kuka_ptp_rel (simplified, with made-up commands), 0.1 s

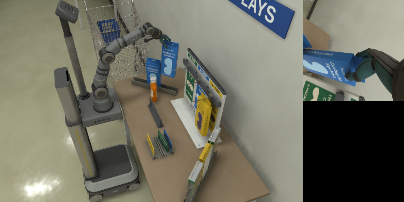R joints -1 12 5 63 3 57 -55, 576 49 417, 43 -38 -82, 67 74 0, 28, tips 12 18 104, 21 58 106, 5 59 105. Torso joints 577. Base. Camera 23 -1406 1344, 20 71 -68, 95 -30 -3

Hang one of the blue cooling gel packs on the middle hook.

PTP_REL {A1 -0.20, A2 2.62, A3 -0.03, A4 -6.84, A5 -0.31, A6 4.21, A7 0.21}
GRIP(13.3)
